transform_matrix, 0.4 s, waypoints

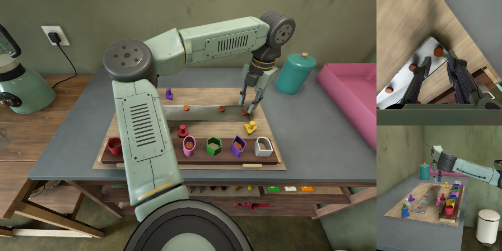R 682 -215 892, -2 0 -100, -71 -70 1, 34. Base. Head 0 50. Camera 233 0 1298, 65 0 -76, 0 -100 0
matrix: 0.701 -0.713 -0.016 0.682 -0.713 -0.701 0.003 -0.215 -0.014 0.009 -1.000 0.892; gripper: 0.034
base: 0.000 0.000 0.000
head: 0.002 0.869

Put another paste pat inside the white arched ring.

matrix: 0.701 -0.713 0.001 0.688 -0.713 -0.701 0.003 -0.217 -0.002 -0.003 -1.000 0.856
